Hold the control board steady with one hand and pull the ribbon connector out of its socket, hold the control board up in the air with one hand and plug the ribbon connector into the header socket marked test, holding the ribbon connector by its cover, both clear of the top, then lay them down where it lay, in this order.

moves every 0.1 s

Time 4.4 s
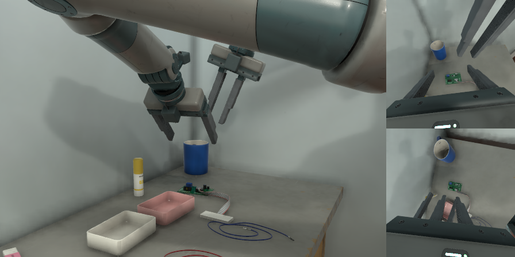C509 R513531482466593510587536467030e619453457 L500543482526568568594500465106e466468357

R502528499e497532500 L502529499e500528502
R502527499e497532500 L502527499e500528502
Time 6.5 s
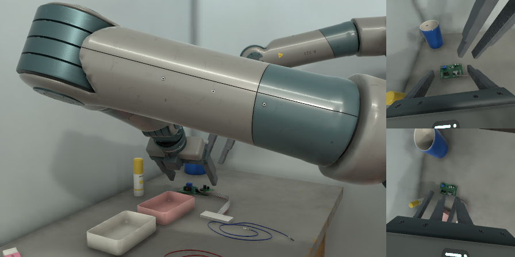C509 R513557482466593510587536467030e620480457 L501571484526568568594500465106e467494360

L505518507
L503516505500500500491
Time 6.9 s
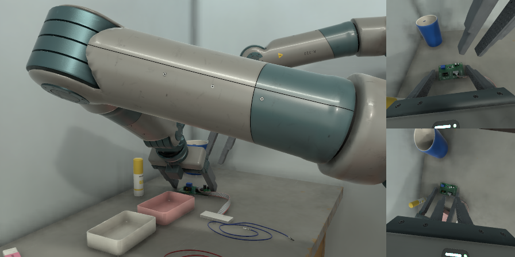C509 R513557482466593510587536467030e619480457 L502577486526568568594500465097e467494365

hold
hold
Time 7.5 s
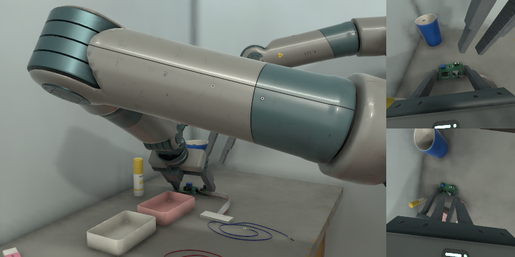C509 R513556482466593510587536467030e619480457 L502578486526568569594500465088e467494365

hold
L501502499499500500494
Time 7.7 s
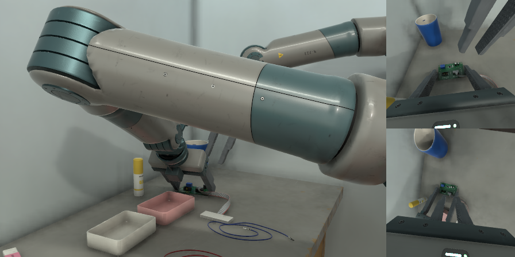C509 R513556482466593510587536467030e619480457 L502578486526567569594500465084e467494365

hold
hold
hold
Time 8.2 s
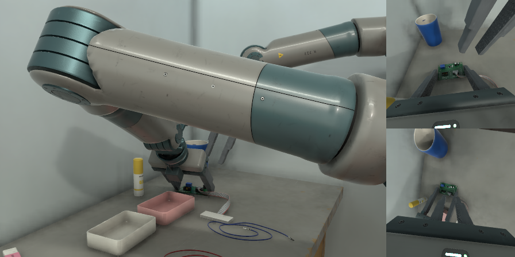C509 R513556482466593510587536467030e619480457 L502578486526568569594500465084e467494365

L502502499500500500490
hold
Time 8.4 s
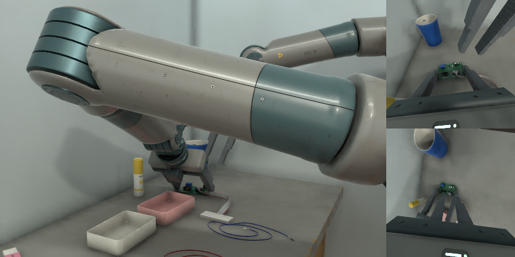C509 R513557482466593510587536467030e619480457 L502578486526567569594500465084e467495365

hold
hold
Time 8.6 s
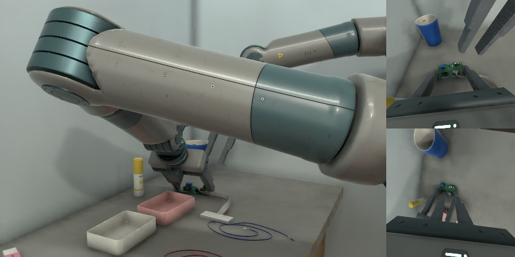C509 R513557482466593510587536467030e619480457 L502578486526567569594500465084e467495365

L501502499
R501499500500500500497 L501501499499500501500
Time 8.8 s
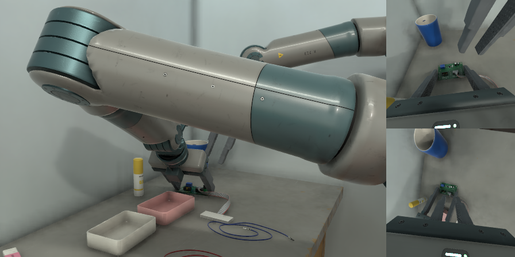C509 R513556482466593510587536467030e619480457 L502578486526567569594500465084e467495365

L502497499500500504500
L503491499501500507500
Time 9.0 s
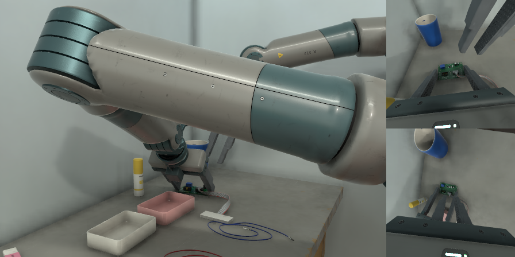C509 R513557482466593510587536467027e619480457 L502578486526568569593501465084e467494365

R502499499 L505485497503500510500e507479503
L509480496504500512500
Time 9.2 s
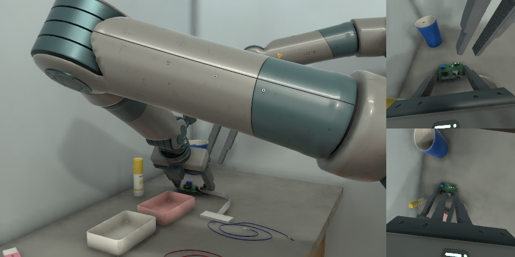C509 R513557482466593510587536467027e619480457 L502576486522568570593506464084e469490366

L512478495504500513500
L514477495505500515500
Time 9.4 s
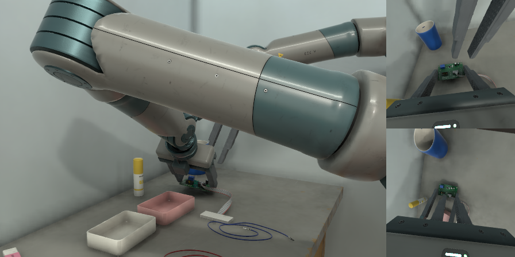C509 R514556482466593510587536467027e620480457 L504573485517568571593514465084e469490364

R501501499 L514477496506500515500
R501503499 L513478497506500515500
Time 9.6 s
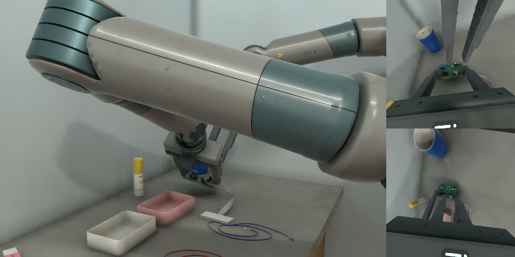C509 R513556482466593510587536467027e620480457 L506570485513568573591521465084e468491363

R500505499499501500500 L510480497505500512500
R500507499 L507484498503500509500
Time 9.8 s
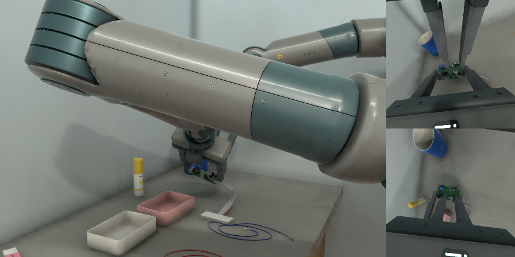C509 R513558482466593510587535467027e619481457 L508566484506565575589531466084e468491362

R500507499 L504489499502500505500
R500505500
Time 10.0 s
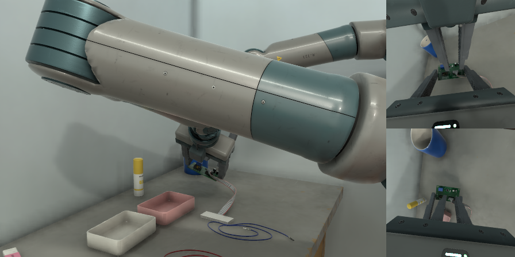C509 R513559482466594509587535466027e619482458 L508564484503565576587535467084e468491362

R500503500
hold
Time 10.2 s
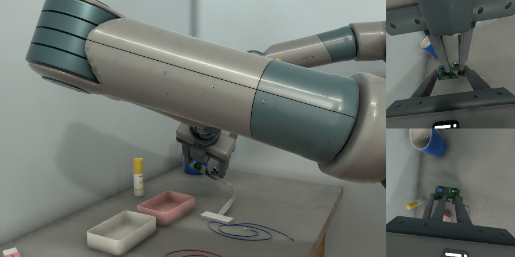C509 R513560482466594509587535466027e618482458 L508563484503564576587536467084e468491362

R501500499
hold
hold
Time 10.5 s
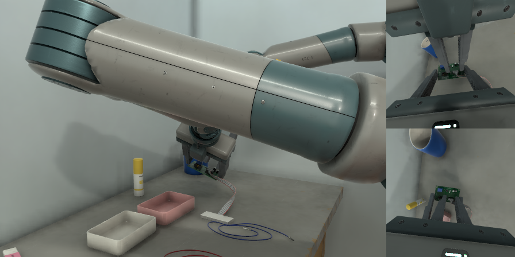C509 R513560482466594509587535466027e618482458 L508563484503564576587536467084e468491362

R501503499
R499507498501500501500
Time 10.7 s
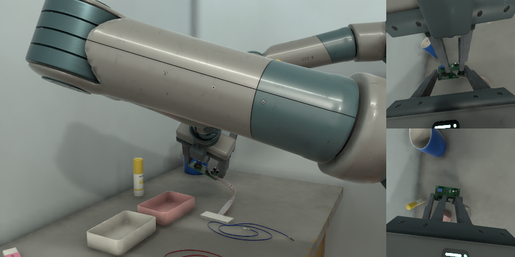C509 R513560482466594509587535466027e618482458 L508563484503564576587536467084e468491362

R499508498
R499507499
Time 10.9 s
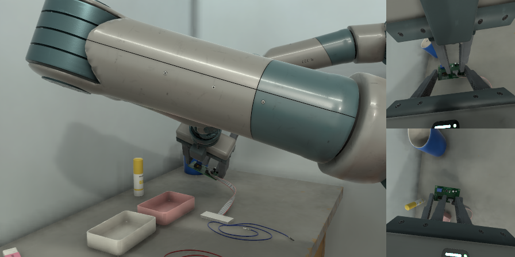C509 R512562482465593510587536466027e618483458 L508563484503564576587536467084e468491362

hold
R500502500
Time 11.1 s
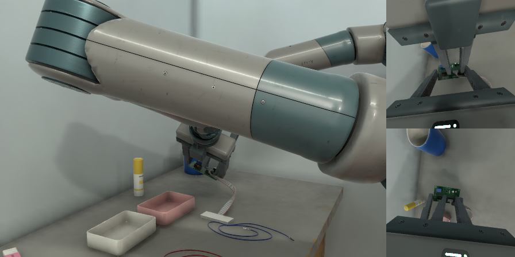C509 R512563482465593510587536466027e618484458 L508563484503564576587536467084e468491362

hold
hold
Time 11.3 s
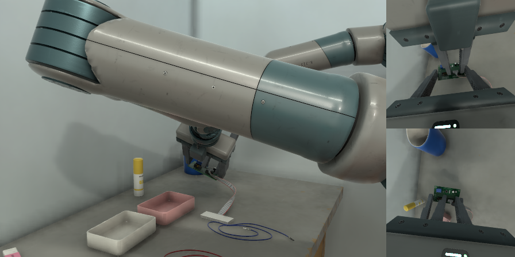C509 R512563482465593510587536466027e618484458 L508563484503564576587536467084e468491362

hold
R502499499500501500491
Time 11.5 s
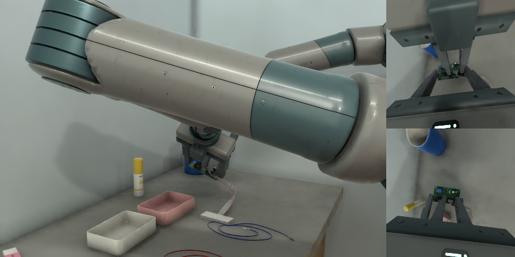C509 R512563482465593510587536466027e618484458 L508563484503564576587536467084e468491362

hold
hold
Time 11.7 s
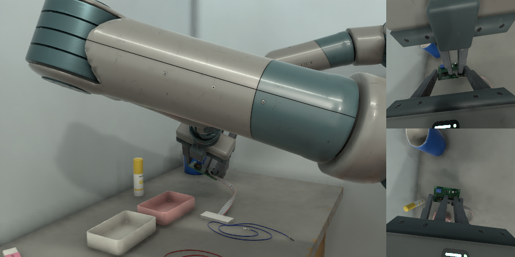C509 R512564482465593510587536465018e618484458 L508563484503564576587536467084e468491362

hold
R501499499
R500501499
R500502499e497510502
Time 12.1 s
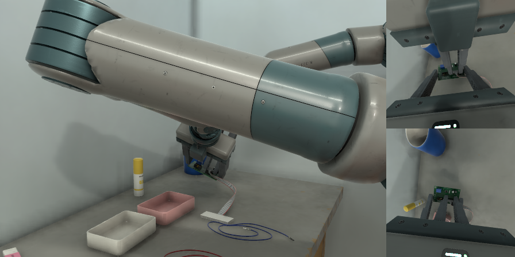C509 R512564482465593510587536465018e617484458 L508563484503564576587536467084e468491362

R500502500e498512504
Re499511504
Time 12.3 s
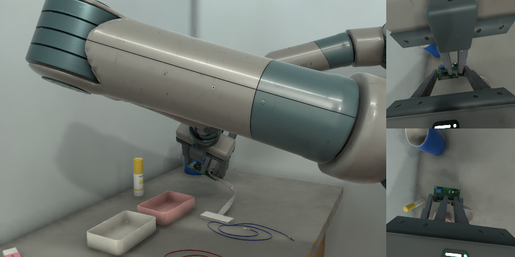C509 R511564482466593510587536465018e617485458 L508564484503565576587536467084e468491363

hold
hold
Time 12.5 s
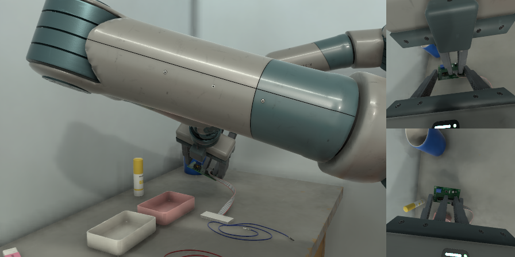C509 R511564482465593510587536465018e618486459 L508564484502565576587536467084e468491363

hold
R501501499500500500482
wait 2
